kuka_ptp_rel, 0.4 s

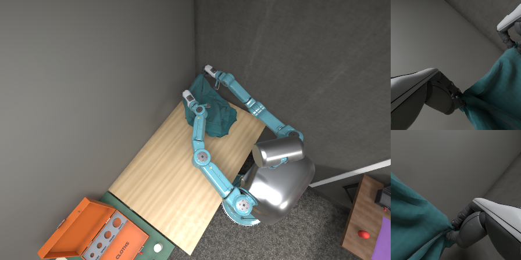R joints 81 17 -22 54 18 -41 11, 838 -280 298, 66 0 -75, 75 0 66, 0, tips 15 29 123, 21 43 123, 4 44 124. L joints 110 1 -96 54 28 -45 77, 784 -37 317, 65 -11 -75, -74 12 -66, 0, tips 16 -35 124, 22 -50 126, 4 -46 125. Torso joints 225. Base. Camera 196 435 1385, 30 -29 -91, -72 -69 -2

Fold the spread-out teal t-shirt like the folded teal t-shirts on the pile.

R: PTP_REL {A1 2.25, A2 1.13, A3 -0.57, A4 1.11, A5 4.05, A6 -13.91, A7 -1.85}
L: PTP_REL {A1 1.54, A2 -1.76, A3 2.57, A4 -0.30, A5 13.75, A6 -8.21, A7 -9.35}
